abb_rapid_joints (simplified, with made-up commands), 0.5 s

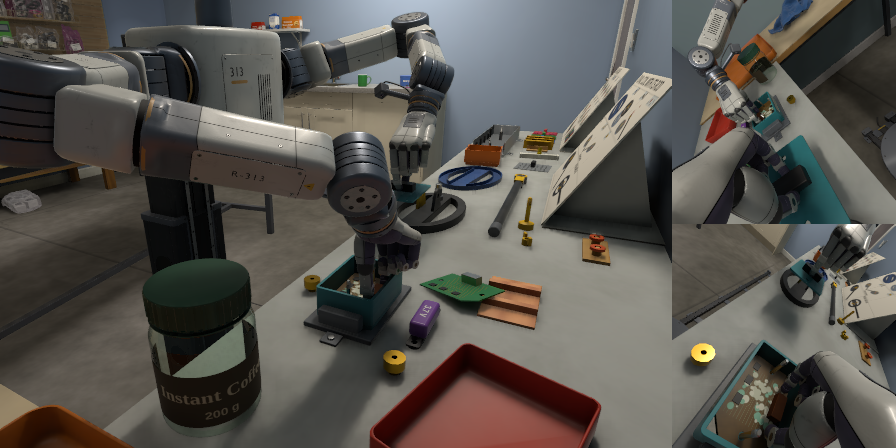R joints 90 58 -105 100 121 -54 -63, 496 -202 42, 0 0 -100, 0 100 0, 26, tips 15 18 124, 15 75 126, 6 43 74, -10 40 66, -21 39 60. L joints 113 46 -119 118 -59 40 144, 429 79 123, 0 0 -100, 0 100 0, 9, tips 15 -30 124, 15 -63 125, 7 -45 62, -11 -43 56, -22 -41 51. Torso joints 729. Camera 708 -724 354, -44 82 -35, 88 47 -1
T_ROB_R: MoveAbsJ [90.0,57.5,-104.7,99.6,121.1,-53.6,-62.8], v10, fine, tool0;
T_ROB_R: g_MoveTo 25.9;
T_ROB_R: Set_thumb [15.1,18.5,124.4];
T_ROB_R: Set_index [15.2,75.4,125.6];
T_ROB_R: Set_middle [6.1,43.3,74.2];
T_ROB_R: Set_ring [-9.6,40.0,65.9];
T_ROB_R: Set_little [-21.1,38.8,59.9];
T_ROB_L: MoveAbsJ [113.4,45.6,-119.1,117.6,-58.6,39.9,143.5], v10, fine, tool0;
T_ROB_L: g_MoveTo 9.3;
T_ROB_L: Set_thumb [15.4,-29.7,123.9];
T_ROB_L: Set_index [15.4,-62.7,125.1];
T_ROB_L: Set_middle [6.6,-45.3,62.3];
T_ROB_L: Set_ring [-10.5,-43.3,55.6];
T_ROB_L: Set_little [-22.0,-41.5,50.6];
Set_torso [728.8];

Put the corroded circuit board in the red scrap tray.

T_ROB_R: MoveAbsJ [89.8,57.5,-104.7,99.6,121.0,-53.4,-62.8], v10, fine, tool0;
T_ROB_R: g_MoveTo 17.5;
T_ROB_R: Set_thumb [15.0,23.5,124.4];
T_ROB_R: Set_index [15.2,68.8,125.7];
T_ROB_R: Set_middle [6.0,43.4,74.4];
T_ROB_R: Set_little [-20.9,38.7,60.0];
T_ROB_L: g_MoveTo 0.0;
T_ROB_L: Set_thumb [16.2,-40.5,120.9];
T_ROB_L: Set_index [17.7,-51.3,122.3];
T_ROB_L: Set_ring [-10.3,-42.8,55.7];
T_ROB_L: Set_little [-21.5,-41.5,50.5];
